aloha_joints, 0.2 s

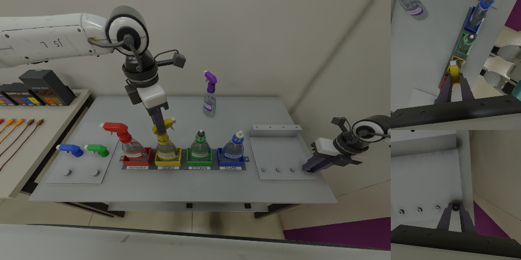R joints 94 73 -123 97 -92 60 -144, 404 -444 775, 0 0 -100, -20 -98 0, 23. L joints 101 37 -94 108 -81 89 -165, 422 133 976, 0 -1 -100, -83 -56 0, 21. Torso joints 362. Base. Head 3 52. Camera 145 4 1323, 61 4 -79, 6 -100 0
[1.760, 0.646, -1.642, 1.891, -1.413, 1.559, -2.880, 0.16, 1.641, 1.273, -2.153, 1.690, -1.614, 1.054, -2.514, 0.18, 0.362, 0.000, 0.000, 0.000, 0.059, 0.907]

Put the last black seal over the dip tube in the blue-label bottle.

[1.760, 0.646, -1.642, 1.891, -1.413, 1.559, -2.880, 0.31, 1.662, 1.288, -2.142, 1.710, -1.615, 1.086, -2.511, 0.16, 0.362, 0.000, 0.000, 0.000, 0.057, 0.907]
